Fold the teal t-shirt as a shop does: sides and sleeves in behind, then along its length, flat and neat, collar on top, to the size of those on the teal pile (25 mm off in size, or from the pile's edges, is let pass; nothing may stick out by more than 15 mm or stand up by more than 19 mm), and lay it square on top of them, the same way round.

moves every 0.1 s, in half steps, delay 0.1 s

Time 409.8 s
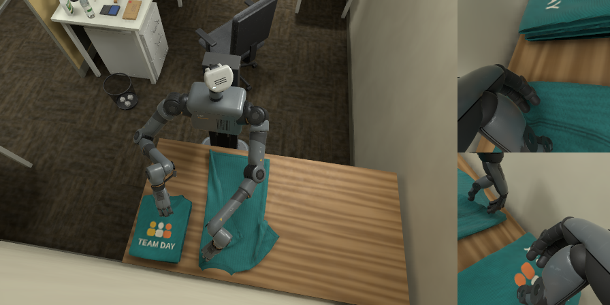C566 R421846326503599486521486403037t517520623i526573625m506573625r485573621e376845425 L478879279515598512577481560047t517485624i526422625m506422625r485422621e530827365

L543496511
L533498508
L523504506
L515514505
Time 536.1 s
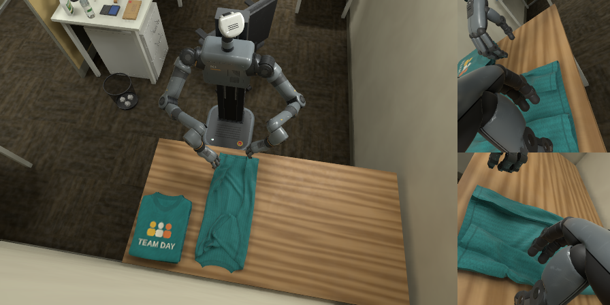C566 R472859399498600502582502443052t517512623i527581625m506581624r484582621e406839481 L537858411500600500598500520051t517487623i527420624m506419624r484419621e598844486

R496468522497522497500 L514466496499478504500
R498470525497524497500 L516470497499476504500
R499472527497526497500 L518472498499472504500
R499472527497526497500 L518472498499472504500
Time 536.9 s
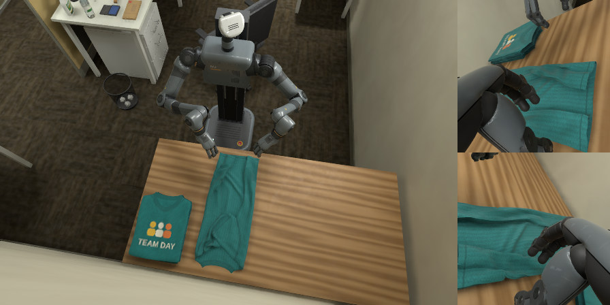C566 R471846410503600495555494417052t517512623i527581625m506581624r484582621e402843488 L544846410495600497582506556051t517487623i527420624m506419624r484419621e602843492

R500488536498532499500 L524486498497466503500
R500490536498532499500 L525490496497466501500
R499494534498528499500 L523496495499470502500
R499496527498522499500 L518498498499474502500
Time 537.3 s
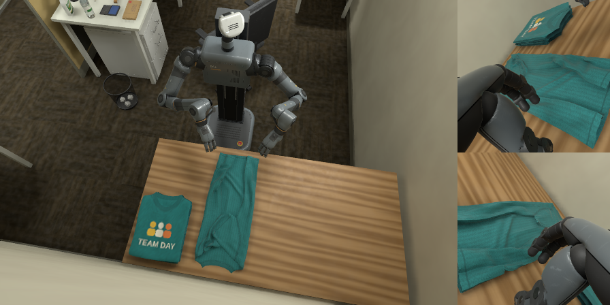C566 R471843418503600492533491406052t517512623i527581625m506581624r484582621e402846491 L549843409494600493565509576051t517487623i527420624m506419624r484419621e602845497

R498498518499516502500 L513498498498482499500
R500500511499510502500 L507498498498490499500
R501500504500504500500 L503500499500494500500
hold
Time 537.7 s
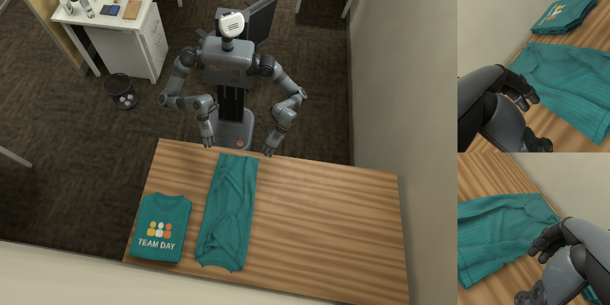C566 R471842422502600490521490403052t517512623i527581625m506581624r484582621e403848492 L552842408495599491553510584051t517487623i527420624m506419624r484419621e602846499

hold
hold
R503500499502498501500t500505501i500495500m500495500r500495500
R508504496504494501500
R515508495506486502500t500505500i500495500m500495500r500495500
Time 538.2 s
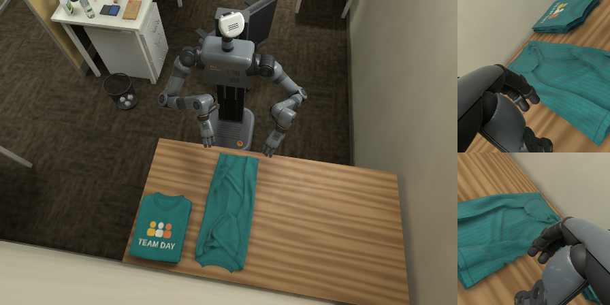C566 R471842422502600491521491403050t517513623i527580625m506580624r484580621e403848492 L552842408495599491552510585051t517487623i527420624m506419624r484419621e602846499

R522510493508480503500t500504500i500496500m500496500r500496500
R529512489509474503500t500504500m500499500
R534516487511470504500t501512498i499492499m500497499
R539518486511468504500t500501500i500498500m500499500
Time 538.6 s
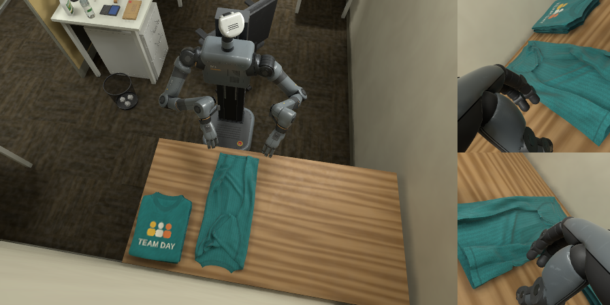C566 R475845421501600497535497406039t517519624i526574625m506574624r485575621e405846489 L552842408495599491552510585051t517487623i527420624m506419624r484419621e602846499

R538520488513468505500i500501500
R536520489513468507500
R534518489511470506500
R534518489509472505500
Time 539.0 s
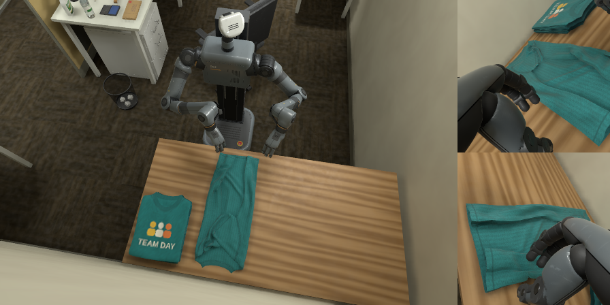C566 R483849418496600506556508418036t517521624i526572625m506573624r485574621e409843482 L552842408495599491552510585051t517487623i527420624m506419624r484419621e602846499

R532520488508472507500
R531520490506472506500
R529520489506474506500
R529520491506476508500
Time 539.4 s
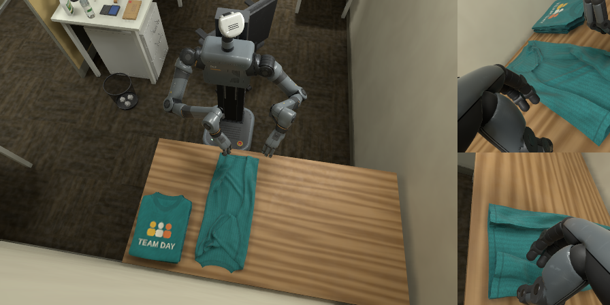C566 R490853416488599511572516432036t517521624i526573625m506573624r485574621e414839477 L552842408495599491552510585051t517487623i527420624m506419624r484419621e602846499

R526520492506478508500
R526522492506480506500
R524520492504480506500
R524520493502480505500
